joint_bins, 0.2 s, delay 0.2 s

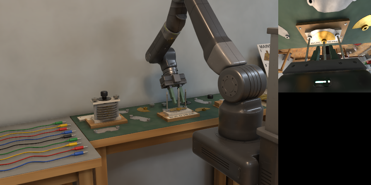R joints -8 49 84 4 77 6, 467 10 73, -52 0 -86, 1 -100 0, 31. Torso joints 513. Base. Camera -826 749 494, 89 -38 -25, -40 -92 -3

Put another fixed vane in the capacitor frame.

125 116 119 130 143 135 65 128 128 128 128
